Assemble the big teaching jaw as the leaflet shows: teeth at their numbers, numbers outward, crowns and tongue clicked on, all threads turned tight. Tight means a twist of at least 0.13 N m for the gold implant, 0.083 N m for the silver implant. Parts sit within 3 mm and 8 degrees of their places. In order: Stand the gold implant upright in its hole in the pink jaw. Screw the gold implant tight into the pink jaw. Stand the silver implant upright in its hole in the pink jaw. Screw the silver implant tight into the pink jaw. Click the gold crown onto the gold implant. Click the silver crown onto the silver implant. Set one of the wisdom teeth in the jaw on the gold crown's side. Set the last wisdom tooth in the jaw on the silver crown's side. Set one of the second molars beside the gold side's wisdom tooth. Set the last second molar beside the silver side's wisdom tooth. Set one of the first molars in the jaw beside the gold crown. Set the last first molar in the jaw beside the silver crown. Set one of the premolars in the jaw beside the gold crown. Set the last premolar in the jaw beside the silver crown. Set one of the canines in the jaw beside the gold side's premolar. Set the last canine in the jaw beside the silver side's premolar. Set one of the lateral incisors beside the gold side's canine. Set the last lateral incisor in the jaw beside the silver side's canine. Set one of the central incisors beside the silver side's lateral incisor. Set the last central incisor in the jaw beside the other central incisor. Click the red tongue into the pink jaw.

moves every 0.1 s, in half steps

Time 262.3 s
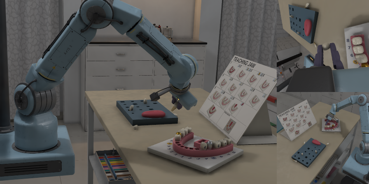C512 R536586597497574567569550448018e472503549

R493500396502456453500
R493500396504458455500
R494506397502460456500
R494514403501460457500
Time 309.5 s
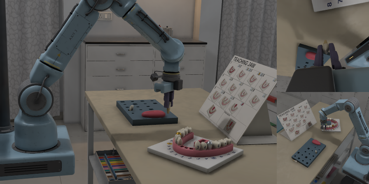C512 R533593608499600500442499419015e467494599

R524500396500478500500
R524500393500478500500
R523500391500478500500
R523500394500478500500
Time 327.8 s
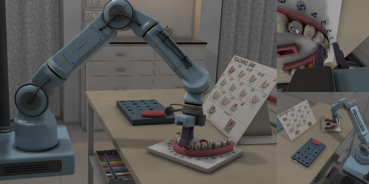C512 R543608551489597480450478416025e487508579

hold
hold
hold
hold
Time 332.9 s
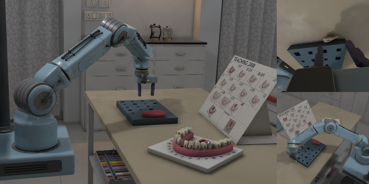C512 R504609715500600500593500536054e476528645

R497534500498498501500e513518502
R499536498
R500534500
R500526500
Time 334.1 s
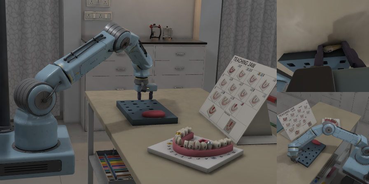C512 R504619715499600499593501537045e479533647

hold
hold
R502500499500500500504
hold
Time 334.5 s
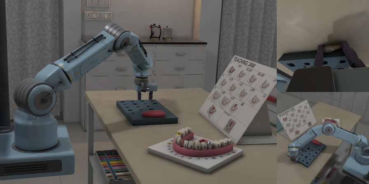C512 R505619715499600499593501537045e479533647

hold
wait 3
R500492500
R500482500
R499466498
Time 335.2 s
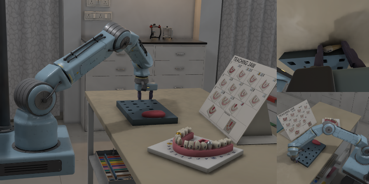C512 R505617715499600499593501537045e478533646

R497456500500502500500
R490450501500510500500
R480452504500520500500
R463462505500532500500
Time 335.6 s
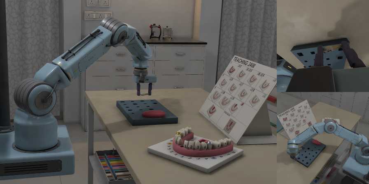C512 R502607716499600500596501529045e475527645

R451476507500544500500
R441486508500556500500
R435496510500562500500
R434504512500562500500
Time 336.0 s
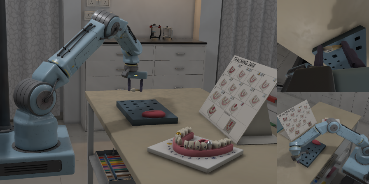C512 R490604717499600500599501489045e467520646

R434514509498562501500
R438530508498558501500
R448544507500550500500
R461554507500538500500
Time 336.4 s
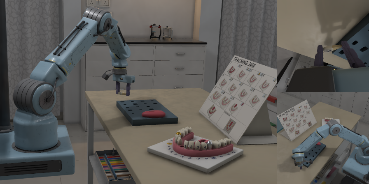C512 R477610719499600500586501449045e459518650

R474552504500524500500
R484542503500514500500
R493522501500506500500
hold
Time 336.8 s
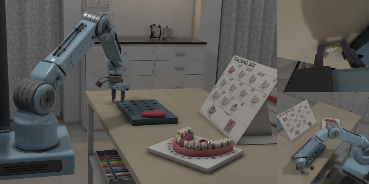C512 R473618719499600500579501438045e457521654

hold
R500500500
hold
R500500500500502500510
R498500501500502500507
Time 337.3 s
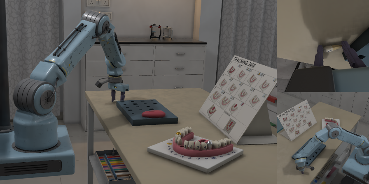C512 R473619719499600500578501438048e457521654

hold
R498500501
hold
hold
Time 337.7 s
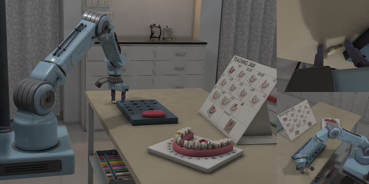C512 R472619719499600500578501438052e457522654

hold
R500494500
R500486500500498500500
R500478500497492497500
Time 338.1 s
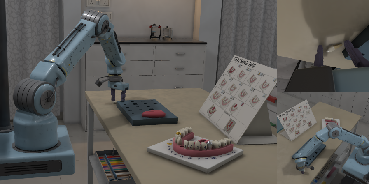C512 R473617719500600500579500439052e457521654

R498474501495486494500
R496474501491476489500
R494478500487466485497
R493488501482458481500
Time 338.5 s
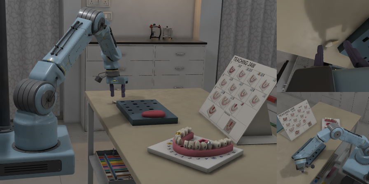C512 R472611719510599493590488457049e452519654

R493494501476450478495
R493498501472448479500
R492498499469448482496
R492498499466448484500
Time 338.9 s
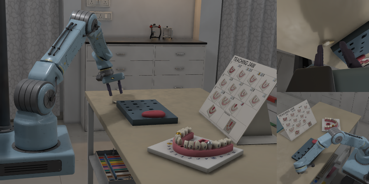C512 R470611719529594480595470499041e444521660

R491496502463450484497
R491496502461452485500
R490496501461454488496
R492496499457456489500
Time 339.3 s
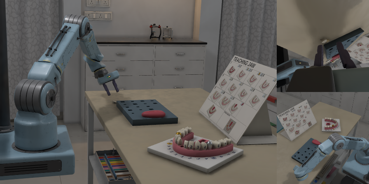C512 R468610720548582468585467541034e436526666

R491494502455458491496
R488494502452460493500
R491494502451462495497
R494500500452466496500
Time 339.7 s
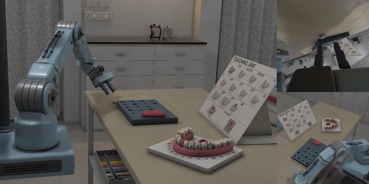C512 R466609720563565458566484574026e427533671

R497502497458472497497
R502504496469480497500
R505510496477486498500
R508510494486494499500
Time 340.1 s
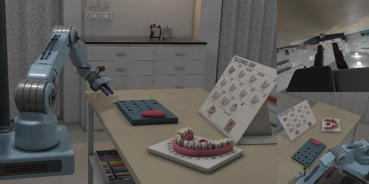C512 R467610719570554454555501584023e423538675

R506508495494498500500
R503506497
hold
hold
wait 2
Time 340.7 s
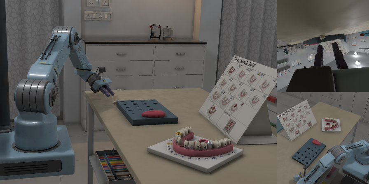C512 R468611719570554453555501584023e423539675

R502500496501496502500
R504504489503492503500
R507508481502486506500
R510510478502480506500
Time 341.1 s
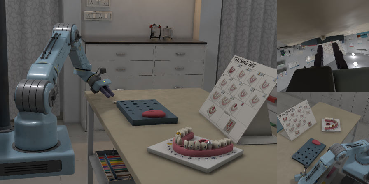C512 R468612716571556458549502587023e424535673

R512512477504482505500e523466478
R514514480504488505500
R521516485
R519516489500498500500
